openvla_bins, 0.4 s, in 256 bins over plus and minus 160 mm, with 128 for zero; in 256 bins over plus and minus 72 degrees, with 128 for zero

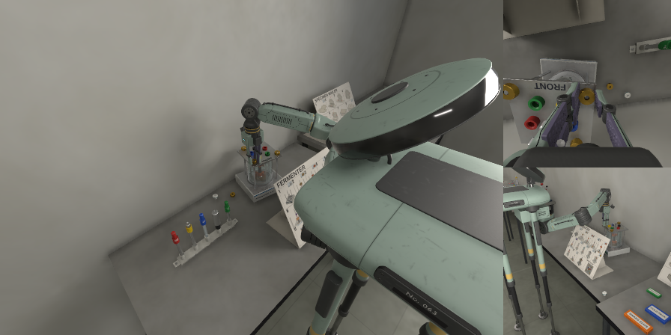R 10 -37 1073, 4 79 61, -83 37 -41, 25. Base. Camera 862, -4 -79 -61

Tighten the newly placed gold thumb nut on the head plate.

128 128 128 132 195 179 24 128 128 128
